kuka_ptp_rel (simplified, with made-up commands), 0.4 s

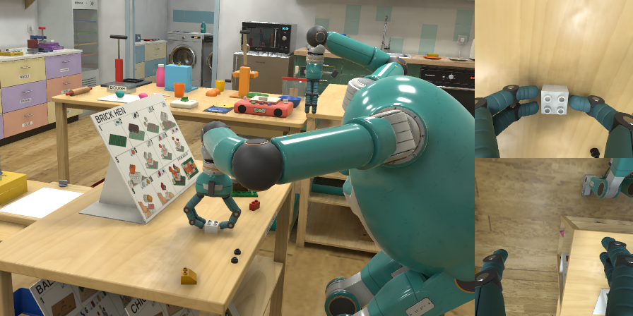R joints 129 145 -73 130 117 -107 -72, 248 -462 944, 0 1 -100, 0 100 1, 126, tips 0 -75 146, 12 74 147, -12 74 147. L joints 99 66 -68 115 -96 87 -109, 476 165 727, 1 0 -100, -100 0 -1, 36, tips 0 27 129, 12 -26 130, -12 -26 130. Torso joints 312. Base. Camera 286 1335 1251, 11 -95 -28, -99 -13 5

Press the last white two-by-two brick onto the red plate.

L: GRIP(26.5)
L: SET_thumb({thumb_x 0.0, thumb_y -3.3, thumb_z 1.1})
L: SET_index({index_x 0.0, index_y 4.7, index_z 0.0})
L: SET_middle({middle_x 0.0, middle_y 4.0, middle_z -0.2})
